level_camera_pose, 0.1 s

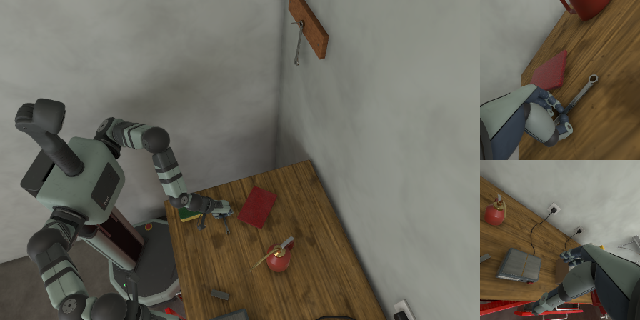R -222 937 107, 0 100 0, 97 0 -23, 81, tips 13 -10 103, 18 89 104, 3 90 105, -11 90 102. L -144 1327 564, 0 100 1, -96 0 -28, 1, tips 14 -28 90, 16 -46 92, 6 -37 55, -9 -34 48. Camera 2327, -5 84 53, 100 6 0
R444734277500600500597500477081t500500500i500500500m500500500r500500500 L464832391500600501404500472001t500500500i500500500m500500500r500500500

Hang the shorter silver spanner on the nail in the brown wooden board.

L464830391500600501404500472000t500498499i500503499r500499500
